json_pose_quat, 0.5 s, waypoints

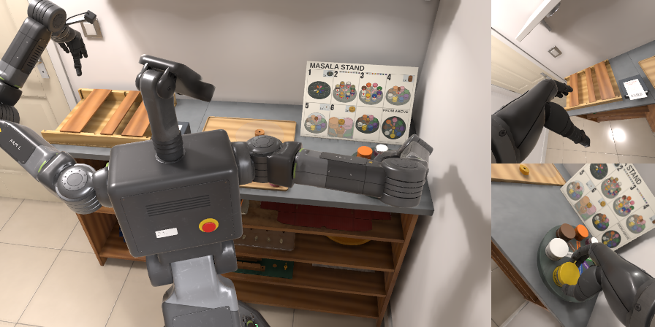R 150 -679 75, -4 -5 -100, 100 -2 -4, 45, tips 15 17 124, 24 77 125, 5 76 125, -10 42 56, -22 41 51. L 492 242 466, 1 0 -100, -100 2 -1, 96, tips 15 12 123, 21 -106 124, 4 -106 125, -13 -107 122, -28 -104 102. Base. Camera -759 -54 1053, 74 -12 -66, -20 -98 -5
{"right": {"position": [0.150, -0.679, 0.075], "rotation": [0.004, 0.715, 0.699, -0.030], "gripper": 0.045, "thumb": [0.015, 0.017, 0.124], "index": [0.024, 0.077, 0.125], "middle": [0.005, 0.076, 0.125], "ring": [-0.010, 0.042, 0.056], "little": [-0.022, 0.041, 0.051]}, "left": {"position": [0.492, 0.242, 0.466], "rotation": [0.002, -0.700, 0.714, -0.002], "gripper": 0.096, "thumb": [0.015, 0.012, 0.123], "index": [0.021, -0.106, 0.124], "middle": [0.004, -0.106, 0.125], "ring": [-0.013, -0.107, 0.122], "little": [-0.028, -0.104, 0.102]}, "base": [0.000, 0.000, 0.000]}

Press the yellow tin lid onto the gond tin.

{"right": {"position": [0.150, -0.679, 0.057], "gripper": 0.029, "thumb": [0.018, 0.059, 0.109], "index": [0.022, 0.054, 0.120], "middle": [0.005, 0.055, 0.118], "ring": [-0.011, 0.042, 0.056], "little": [-0.021, 0.042, 0.051]}, "left": {"position": [0.491, 0.243, 0.466]}}
